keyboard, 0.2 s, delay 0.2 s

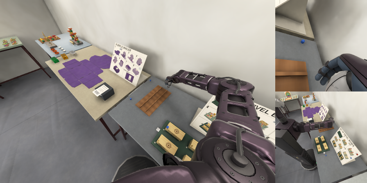R 245 543 542, 0 100 0, -8 0 100, 24, tips 13 21 104, 20 57 105, 5 58 105, -8 34 56, -18 32 50. Base. Camera 646, 0 75 66, 100 1 0

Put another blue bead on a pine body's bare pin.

> a1 f1 w2 x1 B 47 15 -0.2
